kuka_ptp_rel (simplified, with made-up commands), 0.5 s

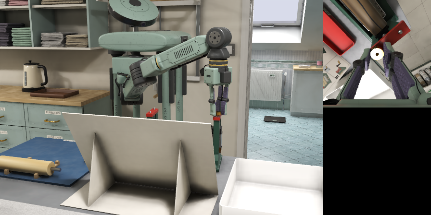R joints -27 112 -79 47 -81 113 -155, 606 498 1075, 0 0 -100, -80 60 0, 25. Torso joints 617. Base. Camera 1814 730 1358, -92 -33 -22, -34 94 -1

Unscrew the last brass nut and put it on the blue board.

PTP_REL {A1 -0.02, A2 0.01, A3 -0.01, A4 -0.01, A5 -0.02, A6 -0.02, A7 -0.73}
GRIP(39.6)
